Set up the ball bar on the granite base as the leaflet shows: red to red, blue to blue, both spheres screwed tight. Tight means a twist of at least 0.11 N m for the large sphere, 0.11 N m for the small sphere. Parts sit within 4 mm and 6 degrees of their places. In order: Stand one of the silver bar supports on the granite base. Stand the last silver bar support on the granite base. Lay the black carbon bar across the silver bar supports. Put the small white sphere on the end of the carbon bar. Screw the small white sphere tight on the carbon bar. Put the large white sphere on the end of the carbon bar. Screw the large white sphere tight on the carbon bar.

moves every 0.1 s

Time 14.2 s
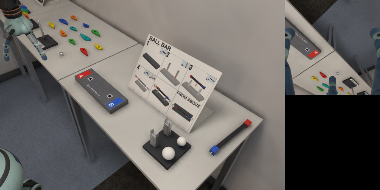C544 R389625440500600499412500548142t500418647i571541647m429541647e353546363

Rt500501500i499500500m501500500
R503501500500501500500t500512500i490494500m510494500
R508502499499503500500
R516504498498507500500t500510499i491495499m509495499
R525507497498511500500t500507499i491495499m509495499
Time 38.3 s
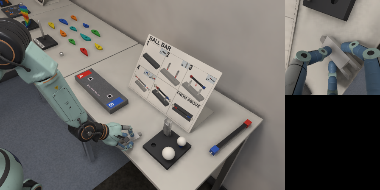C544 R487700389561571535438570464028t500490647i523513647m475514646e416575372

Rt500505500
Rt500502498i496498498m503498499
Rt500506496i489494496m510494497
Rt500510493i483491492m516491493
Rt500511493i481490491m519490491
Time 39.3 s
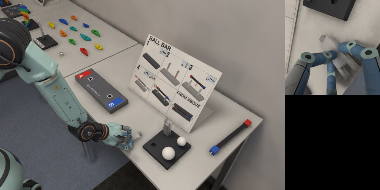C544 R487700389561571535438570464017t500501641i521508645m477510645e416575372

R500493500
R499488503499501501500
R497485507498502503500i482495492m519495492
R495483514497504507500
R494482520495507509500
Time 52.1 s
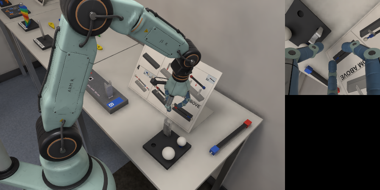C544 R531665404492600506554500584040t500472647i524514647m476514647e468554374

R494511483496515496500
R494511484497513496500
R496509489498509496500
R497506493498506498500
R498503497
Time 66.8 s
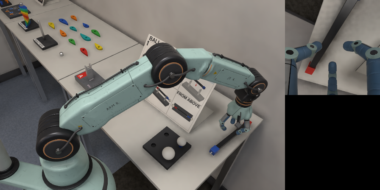C544 R596691394500600500440500580047t500469647i527516647m473516647e517597377

R501514499
R501518499
R501519499
R500517499
R500514500
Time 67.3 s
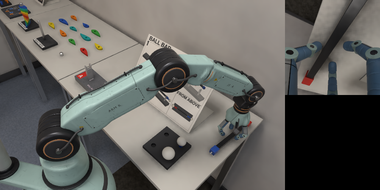C544 R596700393500600500440500580047t500469647i527516647m473516647e519601377

R500509500
R500505500
R500502500
hold
Rt500506500i495498500m504498500
hold
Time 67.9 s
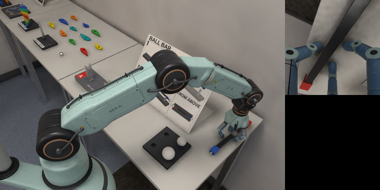C544 R596703394500600500440500580045t500470647i527515647m473515647e519602377

Rt500506500i495498500m504498500
Rt500501499i496497500m504497500
Ri496497500m504497500
Ri496497500m504497500
Ri496497500m504498500
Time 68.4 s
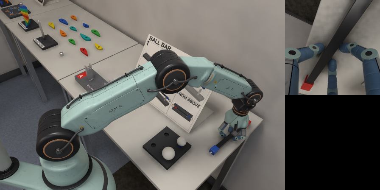C544 R596703394500600500440500580033t500473646i520511647m480511647e519602377

Ri495498500m504498500
Ri495498500m505498500
Ri495498500m505498500
Ri496497500m504497500
Ri496497500m504497500
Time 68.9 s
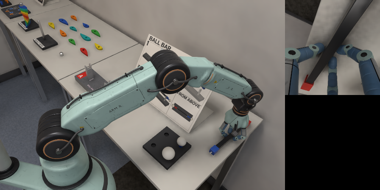C544 R596703394500600500440500580023t500473646i513508647m486508647e519602377

Rt500499500i496497500m504497500
Ri495497500m505497500
Ri495497500m505497500
Ri495497500m505497500
Ri495497499m505497499
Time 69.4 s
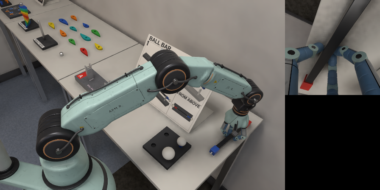C544 R596702394500600500440500580016t500472646i508505647m491505647e519602377

Rt500504499i495497497m505497497
Rt500510497i489494493m511494493
Rt500515494i483490487m517490487
Rt500515494i482490487m518490487
R500499500t500515494i482490487m518490487
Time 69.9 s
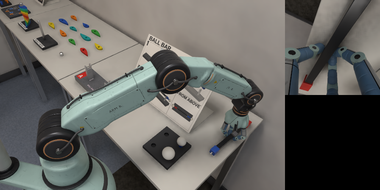C544 R596703393500600500440500580010t500474646i505503646m494503646e519602377

R500496500
R500492499
R497484497499500500500
R492475493498499501500
R485466488497499502500
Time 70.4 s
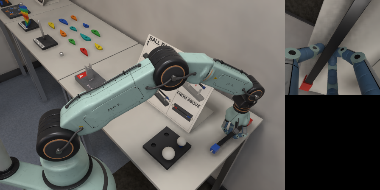C544 R594696392499600498439501580010t500474646i505503646m494503646e517597377

R478463483496499502500
R469461479495499503500
R460461478494498504500
R454462480494497504500
R451466485494496505500
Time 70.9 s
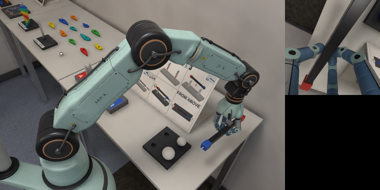C544 R576676381495599490437505577010t500474646i505503646m494503646e502576374

R448469490495495505500
R445472495496494504500
R442475502497493504500
R443480509497491504500
R444484515498489504500
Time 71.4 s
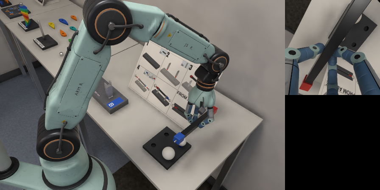C544 R546661380491598482427505568010t500474646i505503646m494503646e478558373

R445488522500488503500
R446491530501486503500
R450495535502484503500
R455498541504482502500
R457499545505482502500
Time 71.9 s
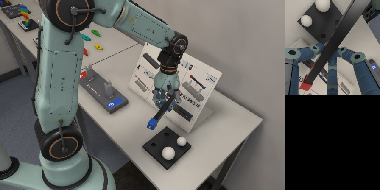C544 R518657397493598482411502546010t500474646i505503646m494503646e458551372

R458500547505481502500
R460502549505480502500
R461503549505480502500
R460503549506480502500
R459503549506480501500
